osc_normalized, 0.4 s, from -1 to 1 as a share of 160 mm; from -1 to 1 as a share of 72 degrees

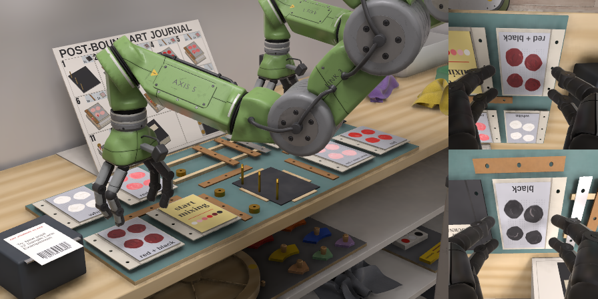R 588 -210 72, 0 0 -100, 0 100 0, 76, tips 18 -46 147, 18 46 147, -18 46 147, -18 -46 147. L 400 343 85, 0 0 -100, 1 100 0, 76, tips 18 46 147, 18 -46 147, -18 -46 147, -18 46 147. Base. Camera -495 939 626, 69 -62 -38, -67 -74 -2

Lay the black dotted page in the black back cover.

[0.005, 0.002, -0.205, 0.006, 0.000, 0.000, -0.21, 0.000, 0.000, 0.000, 0.000, 0.000, 0.000, 0.000, 0.000, 0.000, 0.000, 0.000, 0.000, 0.000, 0.000, 0.000, 0.000, 0.000, 0.000, -0.21, 0.000, 0.000, 0.000, 0.000, 0.000, 0.000, 0.000, 0.000, 0.000, 0.000, 0.000, 0.000, 0.000, 0.000, 0.000]
